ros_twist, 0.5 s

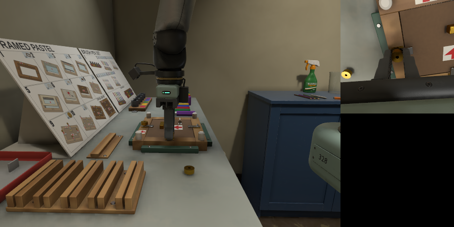R 406 -199 45, 0 0 -100, -10 -99 0, 18. Base. Camera 392 326 219, 2 -97 -23, -100 -2 0

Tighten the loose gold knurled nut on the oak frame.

twist: {linear: {x: 0.001, y: 0.000, z: 0.000}, angular: {x: 0.00, y: 0.00, z: -0.97}}
gripper: {position: 0.033}
cmd_vel: {linear: {x: 0.000, y: 0.000}, angular: {z: 0.000}}
